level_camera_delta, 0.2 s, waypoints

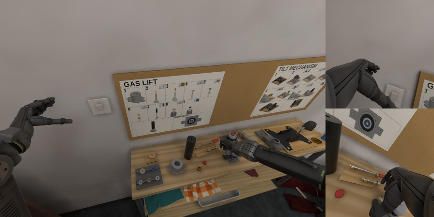R 334 624 409, -16 99 5, 6 -4 100, 27, tips 13 11 92, 14 63 91, 5 37 62, -8 34 56, -18 33 50. L -323 242 304, 44 36 82, 72 41 -56, 81, tips 13 10 103, 18 -89 104, 3 -89 105, -11 -90 102, -24 -88 86. Base. Camera 717, 0 61 79, 100 0 0

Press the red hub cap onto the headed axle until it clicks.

R465510493499480493496t500502500i500497499m500499500r500500499l500500500 L500500500500500500500 B500500500
